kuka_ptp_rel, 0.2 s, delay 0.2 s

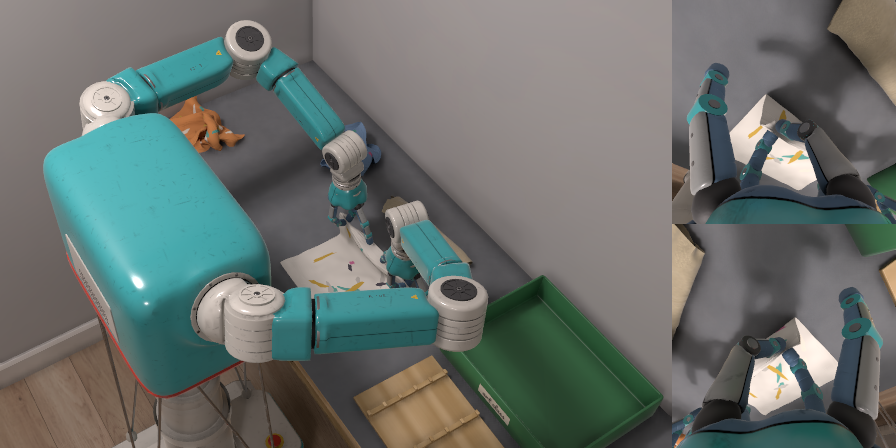R joints 78 47 -88 104 -102 70 75, 450 -160 78, 9 2 -100, -100 -1 -9, 0, tips 0 -6 121, 76 0 122, 0 6 119, -76 0 122. L joints 91 28 -98 91 -93 64 82, 456 52 78, 9 -1 -100, 100 0 9, 0, tips 0 -3 120, 76 0 122, 0 -16 121, -76 0 122. Torso joints 434. Base. Camera -270 -937 1484, 37 53 -76, 83 -55 2

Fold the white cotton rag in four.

R: PTP_REL {A1 -0.28, A2 1.11, A3 -0.91, A4 6.31, A5 -5.59, A6 0.70, A7 6.52}
L: PTP_REL {A1 0.79, A2 0.69, A3 -1.10, A4 6.35, A5 -5.21, A6 -0.10, A7 7.61}
SET_torso({t1 -1.1})
